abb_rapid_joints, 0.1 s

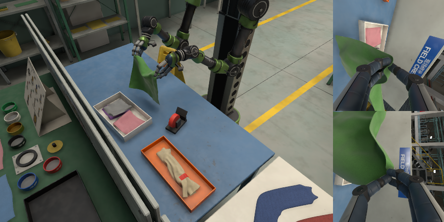R joints -2 15 124 17 -101 -23, 647 -104 294, 84 52 -17, 10 15 98, 0, tips 0 -2 142, 12 5 145, -12 5 145. L joints -17 3 125 -36 -33 -140, 644 104 268, 85 -11 -51, 52 17 84, 0, tips 0 5 146, 12 -3 147, -12 -4 147. Torso joints 578. Base. Camera 1140 888 944, -40 -57 -72, -80 60 -3
T_ROB_R: MoveAbsJ [-1.7,14.9,124.3,17.0,-101.1,-23.4], vmax, fine, tool0;
T_ROB_R: g_MoveTo 0.0;
T_ROB_R: Set_thumb [0.0,-2.2,141.8];
T_ROB_R: Set_index [11.5,4.8,144.9];
T_ROB_R: Set_middle [-11.5,5.2,145.1];
T_ROB_L: MoveAbsJ [-17.4,2.5,124.6,-35.9,-33.4,-140.1], vmax, fine, tool0;
T_ROB_L: g_MoveTo 0.0;
T_ROB_L: Set_thumb [0.0,5.1,145.7];
T_ROB_L: Set_index [11.5,-3.3,147.0];
T_ROB_L: Set_middle [-11.5,-3.8,147.1];
Set_torso [577.9];
Set_base [0.0,0.0,0.0];

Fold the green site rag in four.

T_ROB_R: MoveAbsJ [1.6,13.7,123.0,25.4,-99.8,-21.9], vmax, fine, tool0;
T_ROB_R: Set_thumb [0.0,6.8,136.9];
T_ROB_R: Set_index [11.5,-4.1,140.9];
T_ROB_R: Set_middle [-11.5,-3.3,140.9];
T_ROB_L: MoveAbsJ [-16.6,3.3,126.4,-29.9,-34.3,-150.1], vmax, fine, tool0;
T_ROB_L: Set_thumb [0.0,-13.4,135.6];
T_ROB_L: Set_index [11.5,11.1,139.5];
T_ROB_L: Set_middle [-11.5,10.7,139.5];
